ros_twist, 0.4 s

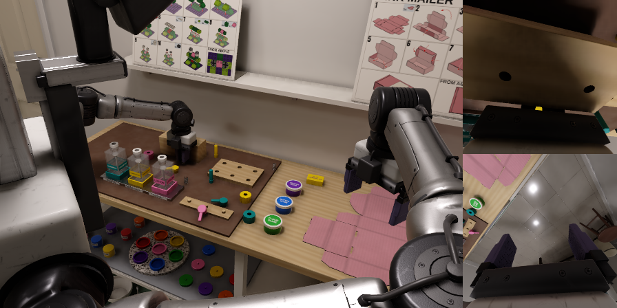R 560 -187 327, 0 0 -100, 0 -100 0, 94. L 502 574 36, 0 0 -100, 57 -82 0, 12. Base. Camera 70 -513 728, 44 74 -51, 87 -50 1

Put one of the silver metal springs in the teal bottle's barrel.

right_twist: {linear: {x: 0.000, y: 0.000, z: 0.000}, angular: {x: 0.00, y: 0.00, z: 0.00}}
right_gripper: {position: 0.094}
left_twist: {linear: {x: -0.045, y: 0.002, z: 0.068}, angular: {x: 0.00, y: 0.00, z: 0.00}}
left_gripper: {position: 0.009}
cmd_vel: {linear: {x: 0.000, y: 0.000}, angular: {z: 0.000}}
